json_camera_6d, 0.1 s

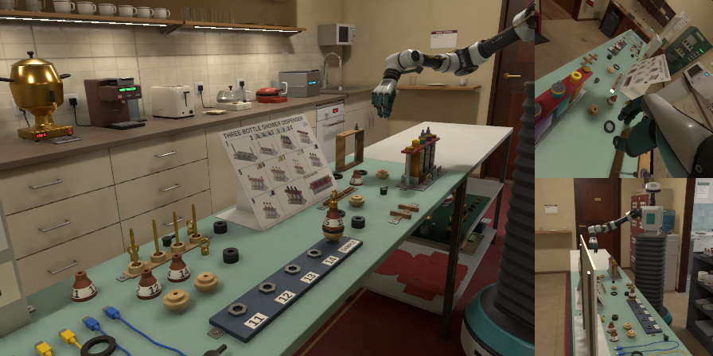R 468 -254 1558, 1 97 25, -64 20 -74, 29, tips 15 25 125, 24 69 125, 6 69 126, -10 40 66, -22 39 60. Base. Camera 459, -3 -96 -29
{"arm": {"position": [0.468, -0.254, 1.558], "rotation": [0.770, 0.157, -0.619, -0.638, 0.199, -0.744], "gripper": 0.029, "thumb": [0.015, 0.025, 0.125], "index": [0.024, 0.069, 0.125], "middle": [0.006, 0.069, 0.126], "ring": [-0.010, 0.040, 0.066], "little": [-0.022, 0.039, 0.060]}, "base": [0.000, 0.000, 0.000]}

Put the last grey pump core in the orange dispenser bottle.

{"arm": {"position": [0.434, -0.266, 1.600], "rotation": [0.680, 0.191, -0.708, -0.733, 0.182, -0.655], "gripper": 0.029, "thumb": [0.015, 0.025, 0.125], "index": [0.024, 0.069, 0.125], "middle": [0.006, 0.069, 0.126], "ring": [-0.010, 0.040, 0.065], "little": [-0.022, 0.040, 0.059]}, "base": [0.000, 0.000, 0.000]}
